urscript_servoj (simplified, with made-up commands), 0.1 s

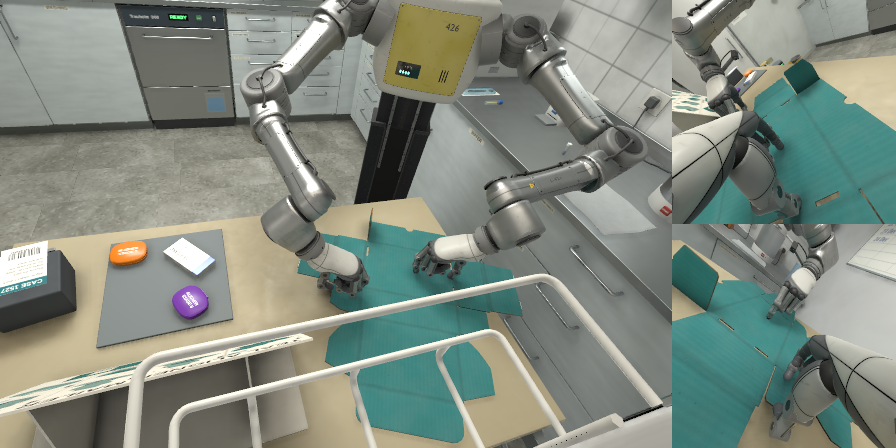R joints 62 36 -59 64 110 -59 -69, 728 -109 14, 7 14 -99, -3 99 14, 22, tips 15 22 124, 18 73 123, 7 47 80, -11 43 72. L joints 57 48 -66 98 90 -51 -31, 624 104 17, 0 0 -100, -11 99 0, 46, tips 12 -8 133, 16 -93 134, 7 -47 81, -11 -43 71. Torso joints 808. Base. Camera 1181 -131 686, -70 -3 -72, -16 98 12
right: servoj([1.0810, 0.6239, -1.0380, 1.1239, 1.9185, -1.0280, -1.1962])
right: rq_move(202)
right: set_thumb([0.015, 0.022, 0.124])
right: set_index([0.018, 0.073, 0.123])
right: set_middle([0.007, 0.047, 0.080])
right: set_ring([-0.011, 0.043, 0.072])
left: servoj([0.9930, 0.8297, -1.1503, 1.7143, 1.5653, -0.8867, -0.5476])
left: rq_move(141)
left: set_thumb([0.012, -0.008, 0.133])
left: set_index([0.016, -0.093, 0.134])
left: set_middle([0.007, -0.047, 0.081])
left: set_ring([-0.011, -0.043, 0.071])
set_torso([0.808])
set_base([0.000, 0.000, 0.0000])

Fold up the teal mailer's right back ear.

right: servoj([1.1126, 0.6342, -1.0561, 1.1460, 1.9399, -1.0252, -1.1679])
right: rq_move(238)
right: set_thumb([0.017, 0.033, 0.122])
right: set_ring([-0.011, 0.043, 0.071])
left: servoj([0.9789, 0.8169, -1.1571, 1.6913, 1.5663, -0.8766, -0.5697])
left: rq_move(148)
left: set_thumb([0.013, -0.014, 0.134])
left: set_index([0.016, -0.099, 0.134])
left: set_middle([0.007, -0.046, 0.080])
left: set_ring([-0.011, -0.043, 0.072])
set_torso([0.807])
set_base([0.000, 0.000, 0.0001])
